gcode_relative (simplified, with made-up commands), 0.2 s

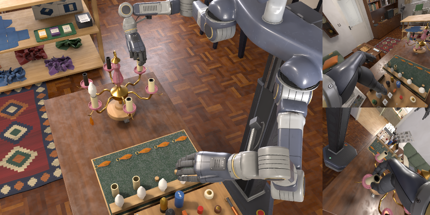R 330 -462 205, 2 0 -100, 3 100 0, 22, tips 15 28 124, 23 64 125, 6 66 125, -10 43 56, -22 42 51. L 486 308 432, -7 -41 -91, -85 50 -16, 96, tips 15 12 123, 21 -106 124, 4 -106 125, -13 -107 122, -28 -104 102. Base. Camera 830 738 1217, -32 -62 -72, -89 45 0

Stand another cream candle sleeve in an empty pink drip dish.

T1 G91 G1 X0.2 Y-0.2 Z-3.2 A0.0 B0.0 C0.0 S26.0
T1 M100 (thumb) -0.1 -4.6 0.4
T1 M100 (index) 0.1 3.8 0.5
T1 M100 (middle) 0.0 3.3 0.4
